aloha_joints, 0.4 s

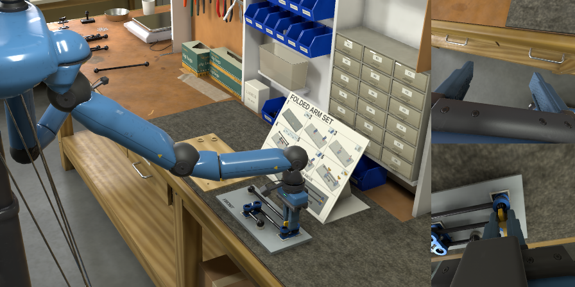R joints 30 47 48 0 -95 -24, 609 -519 61, 0 0 -100, -10 -100 0, 16. L joints 29 -12 132 0 -85 146, 419 402 101, 51 29 -81, 0 -94 -33, 94. Torso joints 807. Base. Camera -434 -1686 1192, 48 73 -48, 83 -55 0
[0.501, -0.201, 2.305, -0.005, -1.477, 2.549, 1.00, 0.520, 0.817, 0.841, -0.001, -1.659, -0.421, 0.17, 0.807, 0.000, 0.000, 0.000]

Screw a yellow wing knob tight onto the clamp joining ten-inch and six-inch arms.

[0.502, -0.201, 2.304, -0.004, -1.476, 2.548, 1.00, 0.520, 0.812, 0.853, -0.001, -1.666, 0.211, 0.00, 0.807, 0.000, 0.000, 0.000]
